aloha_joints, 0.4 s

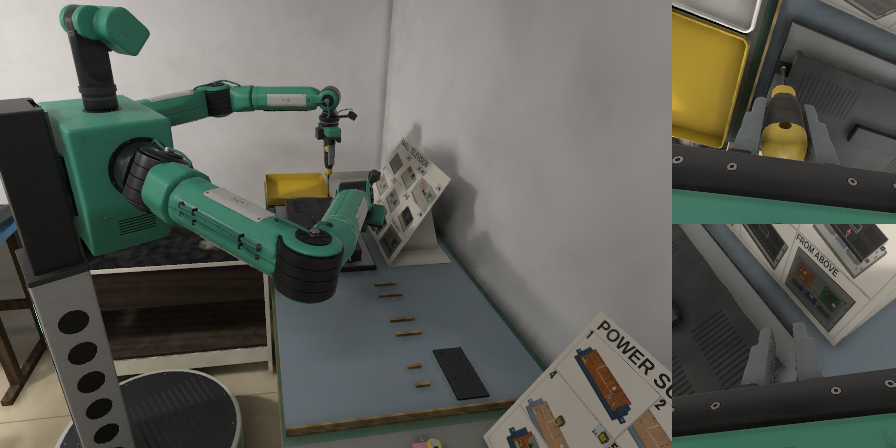R joints 63 79 -71 119 -109 40 14, 587 -348 138, 62 36 -70, 50 -87 0, 18. L joints 95 7 -90 54 -87 92 27, 741 18 200, 1 -1 -100, -35 -94 0, 32. Torso joints 647. Base. Camera -192 -1116 684, 58 68 -45, 77 -64 3
[1.655, 0.122, -1.577, 0.943, -1.510, 1.603, 0.466, 0.30, 1.093, 1.381, -1.243, 2.076, -1.897, 0.704, 0.253, 0.16, 0.647, 0.000, 0.000, 0.000]

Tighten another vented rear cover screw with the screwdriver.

[1.644, 0.112, -1.562, 0.926, -1.514, 1.622, -0.537, 0.00, 1.094, 1.380, -1.243, 2.076, -1.897, 0.705, 0.253, 0.16, 0.647, 0.000, 0.000, 0.000]
